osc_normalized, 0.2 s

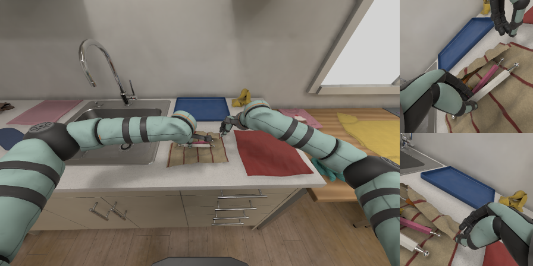R 581 -99 966, 0 37 -93, 100 0 0, 8, tips 13 29 105, 18 50 105, 3 50 106. L 529 41 949, 0 -3 -100, -100 -8 0, 8, tips 13 -29 105, 17 -49 105, 4 -51 105. Base. Head 0 35. Camera 155 -1 1362, 73 0 -68, 0 -100 0

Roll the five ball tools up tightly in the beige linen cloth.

[0.000, 0.000, 0.000, 0.000, 0.000, 0.000, 0.80, 0.000, 0.000, 0.000, 0.000, 0.000, 0.000, 0.000, 0.000, 0.000, -0.018, -0.001, -0.010, 0.003, -0.001, 0.016, 1.00, 0.000, 0.000, 0.000, 0.000, 0.000, 0.000, 0.000, 0.000, 0.000, 0.000, 0.000, 0.000, 0.000, 0.000]
